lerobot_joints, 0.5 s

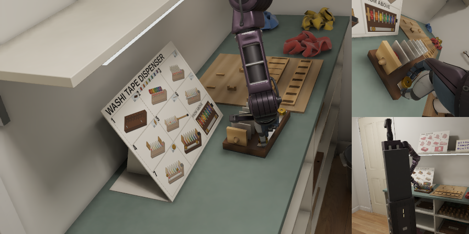R joints 50 46 -123 83 -118 67 9, 236 -341 44, -4 3 -100, -62 -79 0, 33, tips 13 16 104, 20 62 106, 5 62 105, -8 34 55, -18 33 50. Torso joints 928. Base. Camera 847 486 785, -33 -78 -53, -87 47 -14
{"j1.pos": 49.5, "j2.pos": 45.9, "j3.pos": -123.5, "j4.pos": 83.4, "j5.pos": -117.9, "j6.pos": 66.7, "j7.pos": 8.8, "grip.pos": 41, "thumb_x.pos": 13.1, "thumb_y.pos": 16.5, "thumb_z.pos": 104.1, "index_x.pos": 19.6, "index_y.pos": 62.1, "index_z.pos": 105.5, "middle_x.pos": 5.1, "middle_y.pos": 61.9, "middle_z.pos": 105.2, "ring_x.pos": -7.9, "ring_y.pos": 33.6, "ring_z.pos": 55.5, "little_x.pos": -17.8, "little_y.pos": 33.1, "little_z.pos": 50.3, "t1.pos": 927.6, "forward.pos": 0.0, "left.pos": 0.0, "turn_left.pos": 0.0}

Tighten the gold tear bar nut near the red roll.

{"j1.pos": 49.6, "j2.pos": 45.6, "j3.pos": -123.9, "j4.pos": 83.8, "j5.pos": -119.3, "j6.pos": 67.1, "j7.pos": 8.6, "grip.pos": 41, "thumb_x.pos": 13.2, "thumb_y.pos": 16.7, "thumb_z.pos": 104.1, "index_x.pos": 19.6, "index_y.pos": 62.0, "index_z.pos": 105.6, "middle_x.pos": 5.1, "middle_y.pos": 62.3, "middle_z.pos": 105.1, "ring_x.pos": -7.9, "ring_y.pos": 33.6, "ring_z.pos": 54.9, "little_x.pos": -17.4, "little_y.pos": 33.3, "little_z.pos": 50.1, "t1.pos": 927.6, "forward.pos": -0.1, "left.pos": 0.1, "turn_left.pos": 0.0}
